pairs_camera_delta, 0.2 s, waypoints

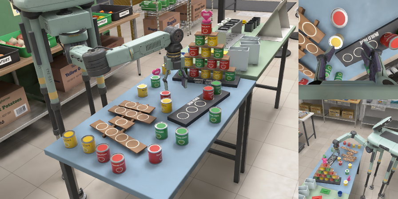R 123 -66 1426, 8 87 48, 96 -19 18, 76. Base. Camera 769, -8 -87 -48

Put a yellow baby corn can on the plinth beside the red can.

position x=-38 y=+29 z=+5 rotation rx=-1.2 ry=-12.4 rz=-6.7 | base forward=-1 left=+0 turn_left=+0.0
